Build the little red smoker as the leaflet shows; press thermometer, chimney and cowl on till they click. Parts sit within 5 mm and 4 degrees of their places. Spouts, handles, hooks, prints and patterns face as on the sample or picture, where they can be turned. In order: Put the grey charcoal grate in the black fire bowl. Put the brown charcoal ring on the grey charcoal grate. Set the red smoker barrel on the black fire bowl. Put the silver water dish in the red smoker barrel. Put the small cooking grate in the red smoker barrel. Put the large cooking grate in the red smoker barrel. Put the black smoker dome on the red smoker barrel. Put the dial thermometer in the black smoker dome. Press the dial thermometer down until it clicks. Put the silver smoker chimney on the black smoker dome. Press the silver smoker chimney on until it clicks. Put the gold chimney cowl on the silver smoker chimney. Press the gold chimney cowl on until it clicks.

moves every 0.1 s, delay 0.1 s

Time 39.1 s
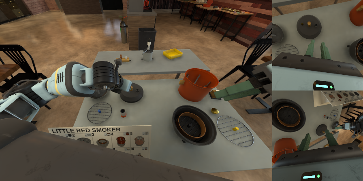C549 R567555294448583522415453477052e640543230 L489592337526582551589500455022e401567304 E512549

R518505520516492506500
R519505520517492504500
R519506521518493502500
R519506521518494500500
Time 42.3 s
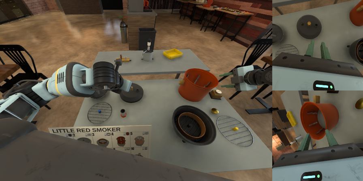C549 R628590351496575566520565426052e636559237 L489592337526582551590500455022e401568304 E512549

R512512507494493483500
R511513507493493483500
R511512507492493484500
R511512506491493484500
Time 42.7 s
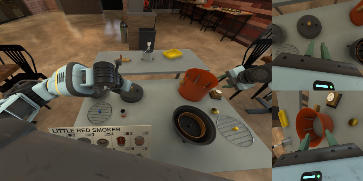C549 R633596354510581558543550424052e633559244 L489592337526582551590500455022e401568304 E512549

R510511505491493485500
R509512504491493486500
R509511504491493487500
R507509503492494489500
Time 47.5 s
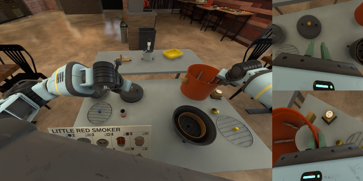C549 R641605362525586545576511435010e623557260 L489592337526582551589500455022e401567304 E512549

R479458471503489503500
R477463466503489504500
R475469461502489504500
R473476459502489503500
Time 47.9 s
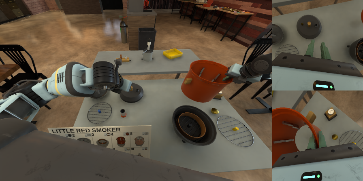C549 R633589349516586549586512450010e633552246 L489592337526582551589500455022e401567304 E512549

R471483457502489503500
R471489455501488504500
R471494454501488504500e512492459
R471499455501488503500e510490459
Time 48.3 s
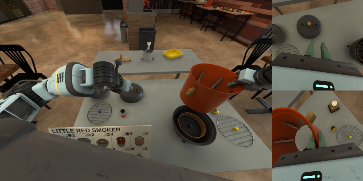C549 R622583331507586551593513466010e640550230 L489592337526582551589500455022e401567304 E512549

R472502456501489503500
R473505458501489504500
R477506465501491504500
R482505474500493504500
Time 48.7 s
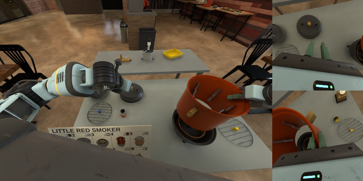C549 R611585312499585552598512483010e643547213 L489592337526582551589500455022e401567304 E512549

R488502483500495504500
R493500491
R496498496
R498498498500499503500
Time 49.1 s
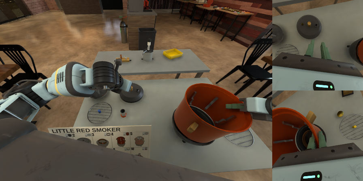C549 R606588304494585552599513490010e643545207 L489592337526582551590500455022e401567304 E512549

R498498498500499504500
R499497499500500505500
R499497499501500505500
R499497499500500505500
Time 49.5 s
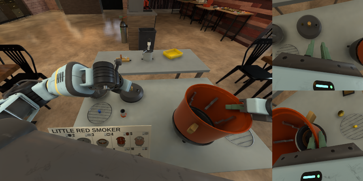C549 R606588304493585552599514491010e643545206 L489592337526582551590500455022e401567304 E512549

hold
hold
hold
hold
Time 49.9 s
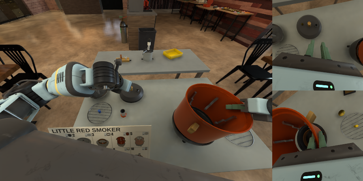C549 R606588304492585551598515491010e643545206 L489592337526582551590500455022e401567304 E512549

hold
R498497499
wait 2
R498498499
hold
R499498499
R502502500501500503500
R505507501501499502500
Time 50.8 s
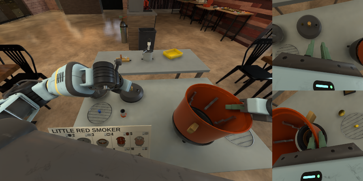C549 R605588304492585551598515491010e643545206 L489592337526582551590500455022e401567304 E512549

R503510500500499501500
R500508499
R498507498
R498506498500500504500
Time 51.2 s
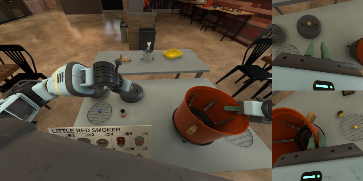C549 R607592305493585552599513492010e643546206 L489592337526582551590500455022e401567304 E512549

R499504499
R499501499
R499500499
hold
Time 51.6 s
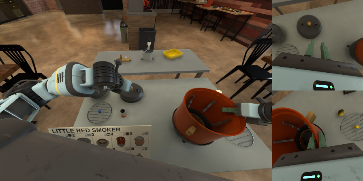C549 R607595305493585552599513492010e643546205 L489592337526582551590500455022e401567304 E512549

hold
R498502500500500500538 L492505504498501501523
L483510509497502502500
L473515515496503502500
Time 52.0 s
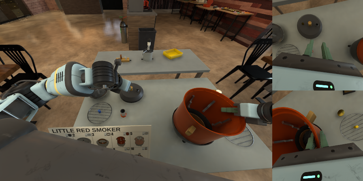C549 R607595305494585552599512492024e643547206 L487593339525583550589500455035e400567304 E512549

R500499499 L466519519495504502500
R500490495 L461522521495504503500
R499478492 L459522522495503503500
R499468489 L458522523495503503500
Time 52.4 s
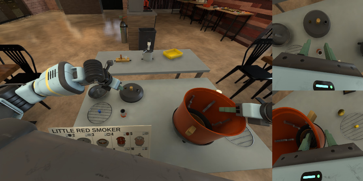C549 R607592303493585552599513492048e643546205 L472602347524587542587500450045e389567297 E512549

R499465488 L459522523495503503500
R500471491500501500500 L459523523496504503500e486494489
R501481497500502499500 L459523523496504503500
R506488508500506498500 L459522523496503503500
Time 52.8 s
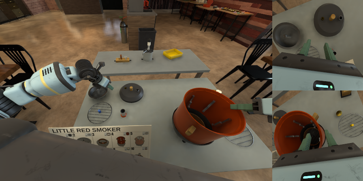C549 R606580299494585553599513491048e643543201 L454612357523591535584500445045e381565292 E512549

R511492520501509497500 L460523522495503503500
R516491534502513495500 L459523523495503503500
R521489543502516494500e497508547 L459523523496503503500
R522489545501516494500e494505550 L461522522496503503500
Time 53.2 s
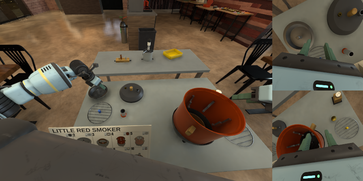C549 R612575309507584554597508476048e643545210 L436622367520594527581499442045e380565290 E512549

R521490542501515494500 L464520519496503503500
R516494532501512494500 L472515515497503503500
R511497521501509496500 L480511511
R506498510 L489507506499501502500
